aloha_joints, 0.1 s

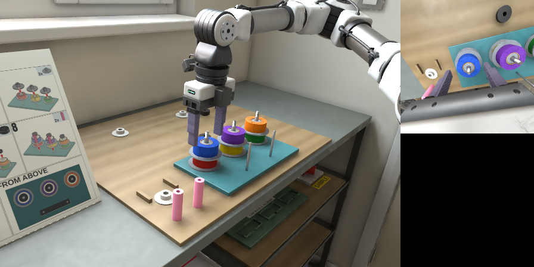R joints 41 105 -86 123 105 -85 82, 611 152 97, 0 0 -100, 0 -100 0, 74. Torso joints 563. Base. Camera 185 676 404, 59 -70 -41, -74 -67 7
[0.709, 1.833, -1.495, 2.138, 1.831, -1.491, 1.426, 0.67, 0.563, 0.000, 0.000, 0.000]

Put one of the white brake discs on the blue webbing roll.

[0.621, 1.869, -1.454, 2.090, 1.887, -1.523, 1.375, 0.37, 0.563, 0.000, 0.000, 0.000]
